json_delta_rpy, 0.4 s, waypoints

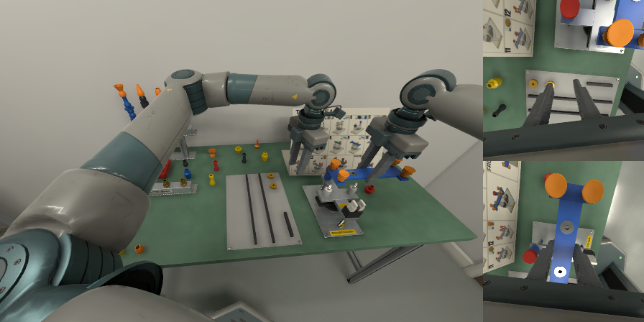R 632 -159 193, 1 0 -100, -87 -50 -1, 37. L 599 48 167, 0 -1 -100, -72 -70 0, 40. Base. Head 26 42. Camera 132 36 579, 67 33 -67, 44 -90 0

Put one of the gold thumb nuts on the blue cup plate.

{"right": {"position": {"x": -26.7, "y": 47.2, "z": -20.8}, "rotation": {"roll": 0.2, "pitch": 0.2, "yaw": 0.1}, "grip": 0.20}, "left": {"position": {"x": 7.1, "y": 66.5, "z": -75.0}, "rotation": {"roll": 0.1, "pitch": 0.0, "yaw": 6.1}}}
